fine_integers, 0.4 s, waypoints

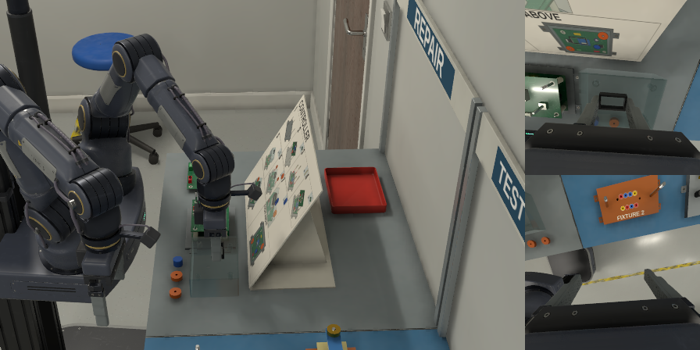R 251 -497 1065, 0 0 -100, 0 -100 0, 110. L 398 -182 928, 0 0 -100, 11 -99 0, 45. Base. Camera 596 -1493 2002, -6 83 -55, 100 7 0
25109,-49742,106536,-31412,5,-8,11000,39824,-18184,92772,31338,1790,3,4518,0,0,0

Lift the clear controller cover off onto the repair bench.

25090,-49724,106550,-31418,4,-24,11000,39809,-18177,91569,31309,1786,31,3458,25,-17,-3
